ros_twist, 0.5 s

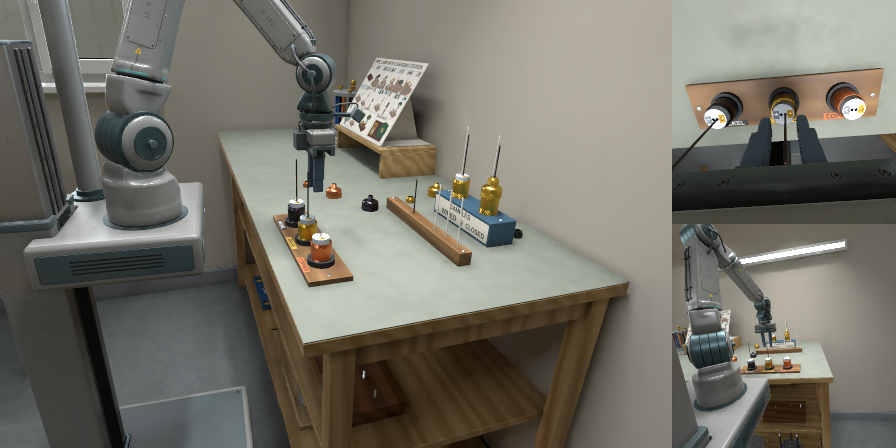R 411 -56 146, 0 1 -100, 6 -100 -1, 26. Base. Camera 215 -931 432, 25 89 -39, 97 -26 2

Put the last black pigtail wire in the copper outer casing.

twist: {linear: {x: 0.137, y: 0.032, z: 0.014}, angular: {x: 0.00, y: 0.00, z: 0.00}}
gripper: {position: 0.026}
cmd_vel: {linear: {x: 0.000, y: 0.000}, angular: {z: 0.000}}
